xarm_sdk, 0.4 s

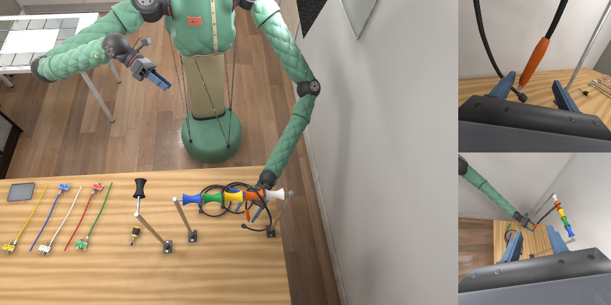R 640 -202 683, 57 68 -46, 73 -17 66, 50. L 1020 31 209, 71 -70 0, -70 -71 0, 75. Camera 1375 -113 1463, -47 9 -88, 19 98 0
right.set_servo_cartesian([640.3, -201.7, 682.8, 125.0, -36.6, 117.1])
right.set_gripper_position(383)
left.set_servo_cartesian([1019.9, 30.5, 208.7, -160.9, -89.8, -63.5])
left.set_gripper_position(582)

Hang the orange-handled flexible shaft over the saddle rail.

right.set_servo_cartesian([640.4, -201.6, 682.8, 125.0, -36.5, 117.1])
left.set_servo_cartesian([981.5, 68.5, 204.7, -165.8, -89.8, -58.6])
